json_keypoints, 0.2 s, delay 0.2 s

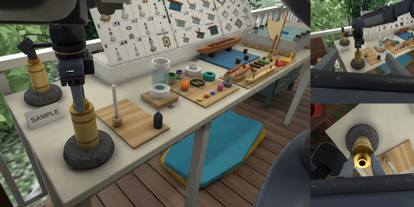R 608 -31 172, 0 0 -100, 75 -67 0, 36. L 352 181 444, 69 -67 -27, -71 -71 -4, 110. Camera 198 246 456, 47 -71 -53, -83 -56 2
{"right": {"points": [607.5, -31.2, 292.5, 586.8, -12.4, 172.4, 628.9, -49.9, 172.5]}, "left": {"points": [270.0, 261.7, 476.2, 306.4, 134.9, 441.1, 398.4, 226.6, 446.2]}}

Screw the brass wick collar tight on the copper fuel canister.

{"right": {"points": [607.6, -30.5, 292.6, 593.1, 0.7, 172.5, 622.7, -62.0, 172.7]}, "left": {"points": [269.9, 261.7, 476.3, 306.3, 134.9, 441.1, 398.4, 226.5, 446.4]}}
